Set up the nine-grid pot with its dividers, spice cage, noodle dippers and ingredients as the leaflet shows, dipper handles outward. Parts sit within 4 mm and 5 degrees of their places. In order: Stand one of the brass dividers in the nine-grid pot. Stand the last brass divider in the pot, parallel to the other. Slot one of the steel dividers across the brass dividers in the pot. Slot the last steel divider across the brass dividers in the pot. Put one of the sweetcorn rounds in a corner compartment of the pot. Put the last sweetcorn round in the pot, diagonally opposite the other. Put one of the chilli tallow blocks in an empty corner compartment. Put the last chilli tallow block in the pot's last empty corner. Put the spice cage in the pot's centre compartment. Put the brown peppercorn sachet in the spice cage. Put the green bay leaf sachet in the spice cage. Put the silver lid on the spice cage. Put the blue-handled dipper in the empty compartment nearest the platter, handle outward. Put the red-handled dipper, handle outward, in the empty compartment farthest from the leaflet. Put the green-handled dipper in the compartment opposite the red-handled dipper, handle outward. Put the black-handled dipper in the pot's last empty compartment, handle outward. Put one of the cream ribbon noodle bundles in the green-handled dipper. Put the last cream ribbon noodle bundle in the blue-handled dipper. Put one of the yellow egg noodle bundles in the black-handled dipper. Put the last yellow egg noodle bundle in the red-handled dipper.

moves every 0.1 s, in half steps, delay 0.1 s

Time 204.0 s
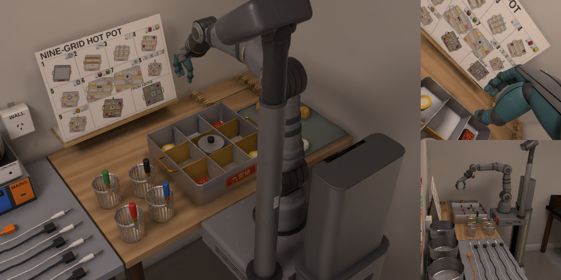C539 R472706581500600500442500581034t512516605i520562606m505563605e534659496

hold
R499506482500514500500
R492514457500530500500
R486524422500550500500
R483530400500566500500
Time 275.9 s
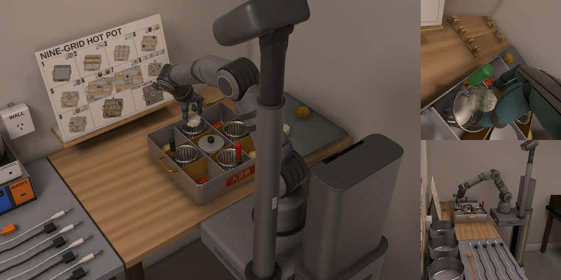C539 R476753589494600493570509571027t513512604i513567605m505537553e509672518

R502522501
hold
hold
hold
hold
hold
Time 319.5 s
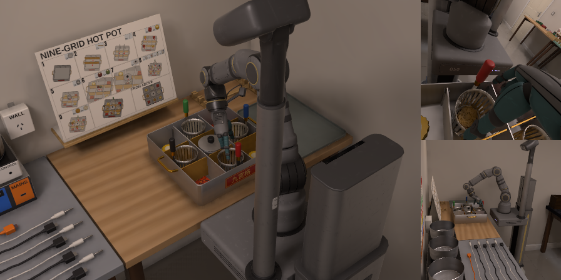C539 R506751549527596496484500401061t513489603i513589604m505536562e528666520

R502542501
R502534501t500507502i499492502
R500520500t500510502i499490502
Rt500509501i500491501
Ri500499500
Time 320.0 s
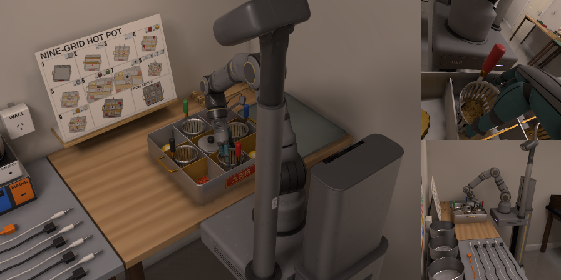C539 R506758549527596496484500401052t513495604i512583605m505536562e527668523

Rt500503501i500496501
Rt500507502i500492502m500500497
Ri500491502
Rt500508501i500491501
Rm500500497
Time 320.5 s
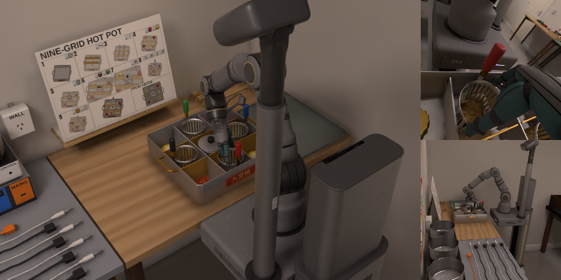C539 R506758549527596496484500401051t513495604i512582605m505537558e527668523

Rt500508501
Rm500500497
R500500500500498500500
R500500497500496500500m500500497
R496500495500492500500
R496500492500490500500
R498500493500490500500
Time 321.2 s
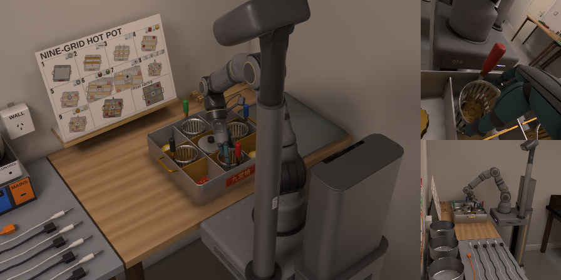C539 R505758548527596497487500401052t513495604i512582605m505537555e527668523

R498500496
hold
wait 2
R500500497
hold
R498500496
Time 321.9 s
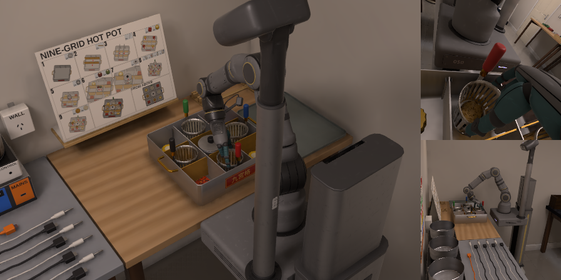C539 R505758547527596498490500400052t513495604i512582605m505537554e527668522

R498500496498498499500
hold
Rt499506501i501494501m500501500
Rt500502500i500498500m500501500
Rt500499500i500501500m500499500
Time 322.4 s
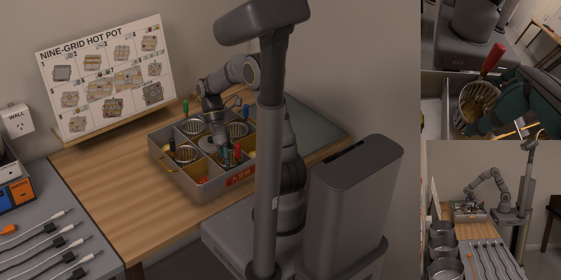C539 R505758547528596497491500400053t513494604i513582605m505537554e526668522

Rt500499500i500501500m500499500
Rt500498500i500502500
Rt500498500i500502500
Rt500496499i500506499m500500501
Rt500497499m500500504
Rm500500505
Rm500500505
Rt500501500m500500504
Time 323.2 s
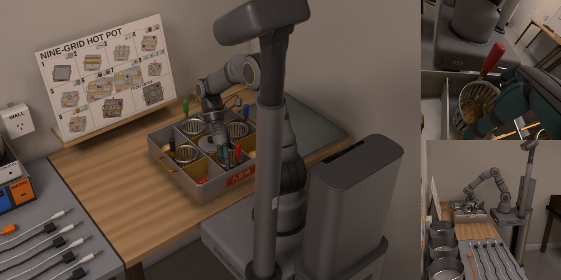C539 R505758547528596497491500400061t513489603i512589604m505536559e526668522

Rt500501500m500500503
hold
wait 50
R496474502
R490448507502500501500
R476426515511498506500
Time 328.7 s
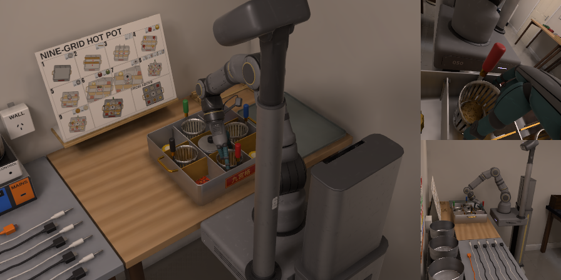C539 R504756547528596497491500400060t513490603i512589604m505536562e527667521

R462418524521498508500
R448416533532496514500
R437414540540496517500
R429412544546494519500
R422410547547494520500
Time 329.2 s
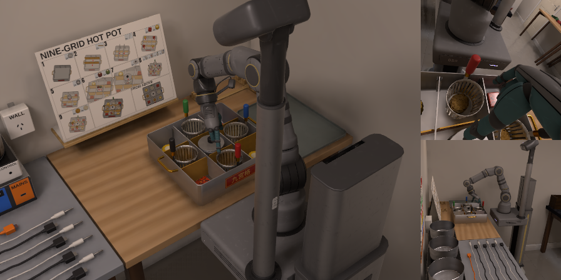C539 R495740553520597515492517402060t513490603i512589604m505536562e528663512

R421410548547494520500
R422414547546494519500
R434428541538494516500
R450444533530496513500
R470466520
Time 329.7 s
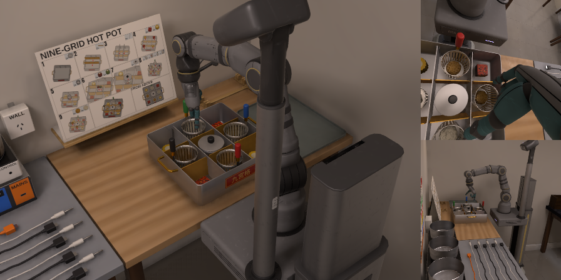C539 R480723563507589544493545411060t513490603i512589604m505536562e527662508

R486482512509498504500
hold
hold
hold
R500500500
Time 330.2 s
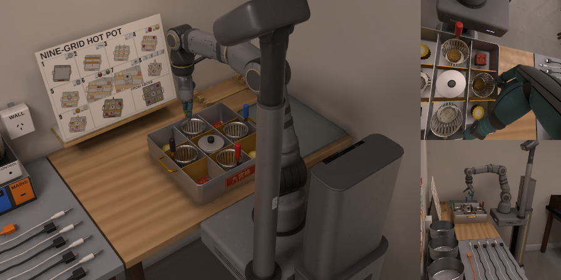C539 R477720565504587550492550414060t513490603i512589604m505536562e527662508

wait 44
R507504498496514499500
R516510492490530500500
R528518486482552501500
R536522482476568502500
R543524480472578501500
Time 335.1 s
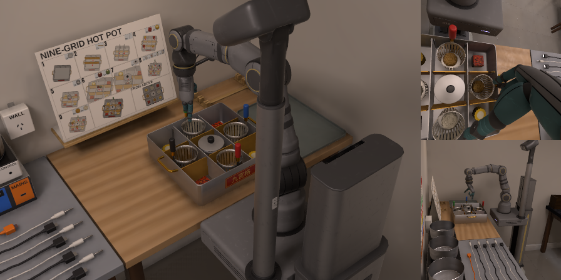C539 R480722563512589543477545414060t513490603i512589604m505536562e528662507

R546526479470584500500
R547526478470584500500
R547526478469584502500
R547526478471584506500
R548526479473584512500
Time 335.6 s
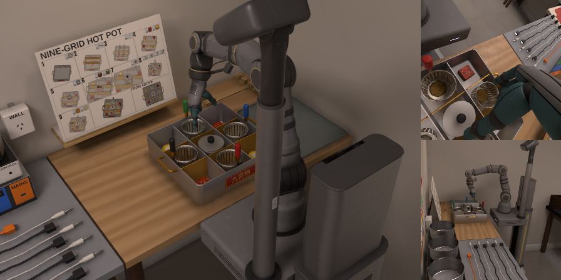C539 R489727557528595512432528433060t513490603i512589604m505536562e531661505

R548528479477584518500
R548528479479584522500
R547528480480584523500
R543528482480584523500
R539532484482578521500
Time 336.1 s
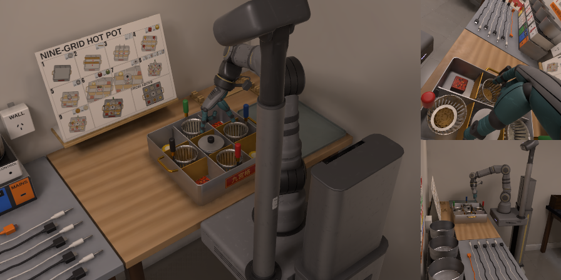C539 R498733552513598484403510480060t513490603i512589604m505536562e536659496

R536538485484568518500
R532554484489546512500
R526564485
R517562490
R511550496
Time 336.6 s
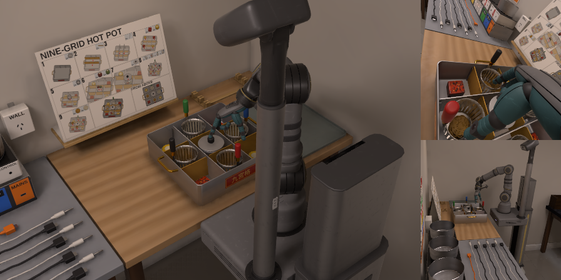C539 R504743548496596473401500516060t513490603i512589604m505536562e537659493

R504532498
hold
hold
hold
hold
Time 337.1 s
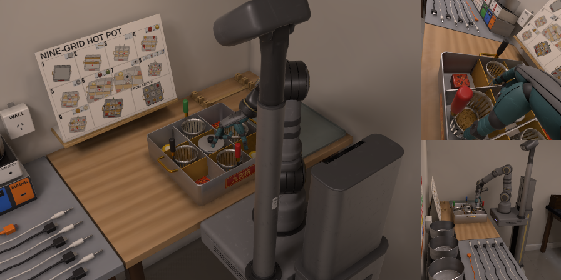C539 R505748548496596473401500516060t513490603i512589604m505536562e537659495

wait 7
R500516503
R500530503
R502544501
R500546500
R500540500
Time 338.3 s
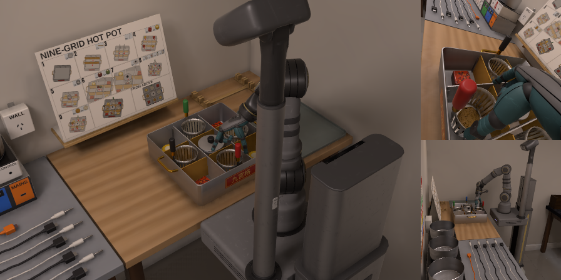C539 R505753548496596473401500516060t513490603i512589604m505536562e537659499

R499532502t499508501i500497501
Rt499510502i500495502
Rt500510501
Rt500503501i500495501
Rt500502500i500498500
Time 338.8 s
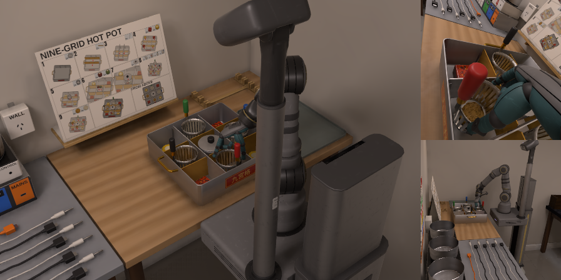C539 R505757548496596473401500516051t513497604i513585605m505536562e537660502

Rt500507501i500495501m500500499
R502502501t500510501i500495501m500500497
hold
Rm500500497
Rm500500497
Rt500508501
hold
R503502502m500500498
R505502504498502499500
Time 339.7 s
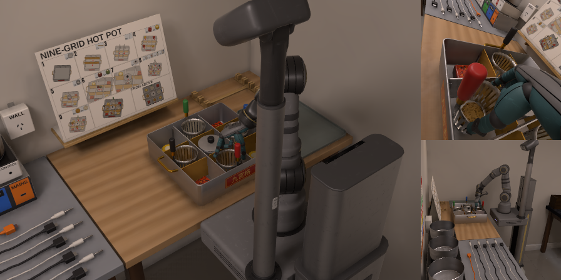C539 R505757548495596473401500516050t513497604i513584605m505536556e537660502

hold
R505502504t500509501m500501499
R505502504500502500500
hold
hold
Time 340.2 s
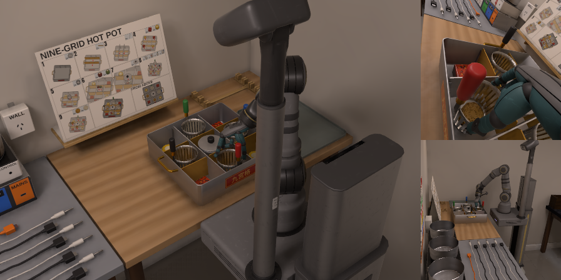C539 R506757548495596473402500517051t513497604i513584605m505537555e537660502

R500502503
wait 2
R499502502498498499500
R497502500498496499500
hold
R499502502500496500500t500506501i500497501
Rt500502500i500499500
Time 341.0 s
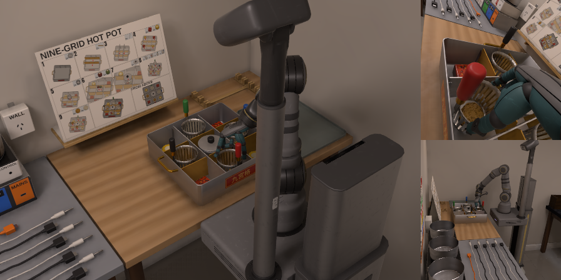C539 R506757548496596473401500516051t513497604i513584605m505537555e537660503

Rt500499500i500501500
Ri500502499
Rt500499500
Rt500498500i501503499
Rt500494499i500504499m500500501
Rt500494499i500505498m500499504
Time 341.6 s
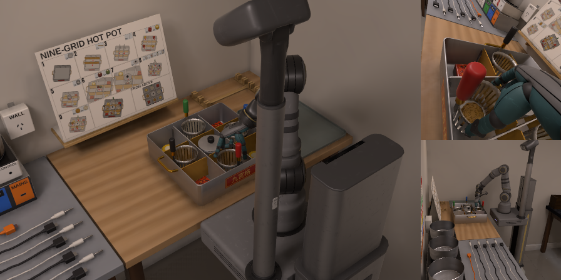C539 R506758548496596473401500515056t513493604i513585605m505537555e537660503

Rt500496499m500500505
Rt500499500m500500505
Rm500500504
Ri500503499
Rm500500502
hold
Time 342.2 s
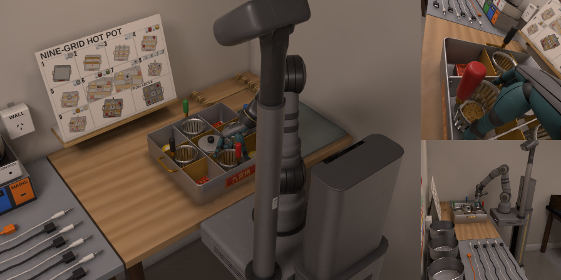C539 R506758548496596473401500515060t513489603i513588604m505537562e537660503

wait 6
R496474505
R493450512500500497500
R483428530504498488500
R474420548507498478500
R461416568512496467500
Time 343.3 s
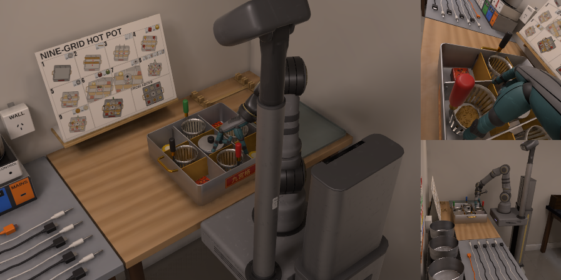C539 R504750551499596474401503514061t513489603i513588604m505537562e537659499

R453414582514496458500
R448412593516494455500
R444410598518494453500
R444410601518494453500
R444414598516494455500
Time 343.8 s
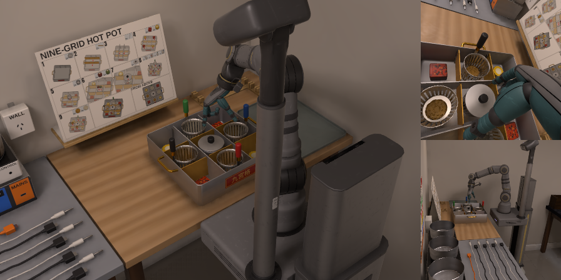C539 R496733568528595483405530512061t513489603i513588604m505537562e533661506

R452428584514496461500
R464444565513498470500
R478466539509498482500
hold
hold
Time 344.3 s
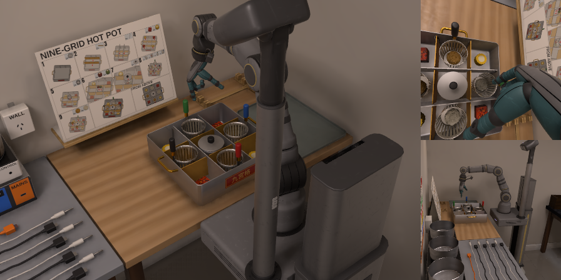C539 R489720582549587492414550513061t513489603i513588604m505537562e526665517

R500498503
hold
hold
hold
hold
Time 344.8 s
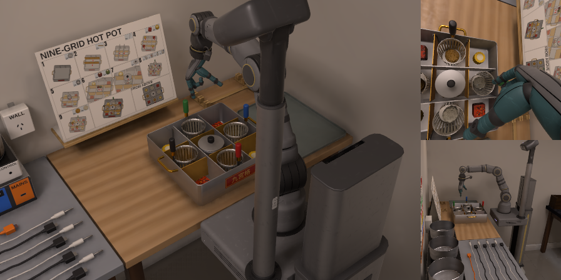C539 R489720582550587492414550513061t513489603i513588604m505537562e526665517

hold
hold
hold
hold
hold
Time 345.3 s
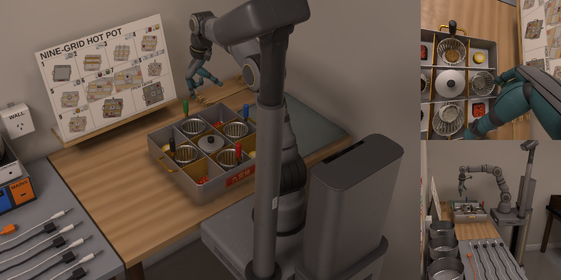C539 R489720582550587492414550513061t513489603i513588604m505537562e526665517

done
